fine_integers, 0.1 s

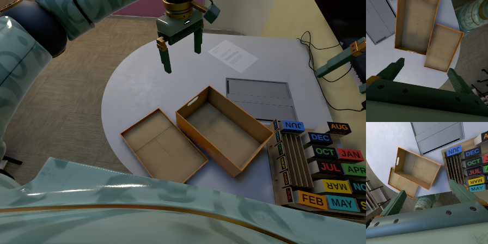R 429 -298 496, 15 24 -96, 1 -97 -24, 110. L 481 92 451, -5 -9 -99, -82 57 -1, 110. Base. Head 11 60. Camera 89 13 774, 49 10 -87, 20 -98 0
42906,-29775,49626,-28923,127,-2237,11000,48084,9200,45108,14123,-27045,812,11000,0,0,0,2006,10505

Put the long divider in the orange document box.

42952,-29787,48271,-28924,128,-2225,11000,48135,9195,43776,14125,-27042,808,11000,-4,3,0,2006,10506
